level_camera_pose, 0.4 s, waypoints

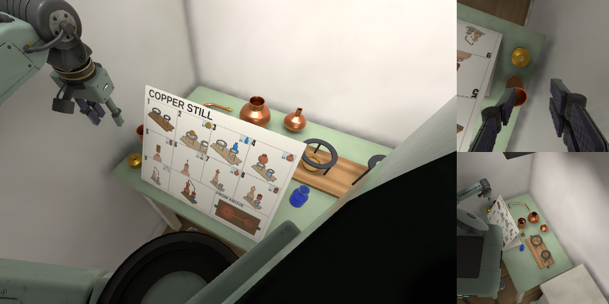R -314 351 371, -16 97 16, -97 -19 16, 44. Base. Camera 565, 0 81 59, 100 0 0
R422588343484597516403481516044 B500500500

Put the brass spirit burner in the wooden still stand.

R421606342488598515404492473044
